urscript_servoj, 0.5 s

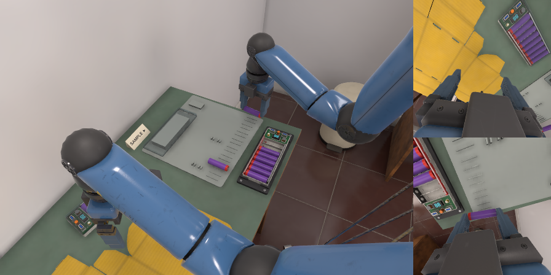R joints 30 6 101 0 -106 -105, 416 -412 67, 0 0 -100, 96 -27 0, 63. L joints -12 27 86 0 -112 32, 571 109 148, 0 0 -100, 33 -94 -1, 94. Torso joints 689. Camera 286 310 717, 26 -62 -74, -93 -35 -3
servoj([0.5268, 0.0996, 1.7588, -0.0039, -1.8565, -1.8268]) # right
rq_move(84) # right
servoj([-0.2144, 0.4638, 1.4959, -0.0043, -1.9625, 0.5512]) # left
rq_move(0) # left
set_torso([0.689])

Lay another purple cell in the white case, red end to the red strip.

servoj([0.4918, 0.0017, 1.8858, 0.0010, -1.8870, -0.9240]) # right
rq_move(100) # right
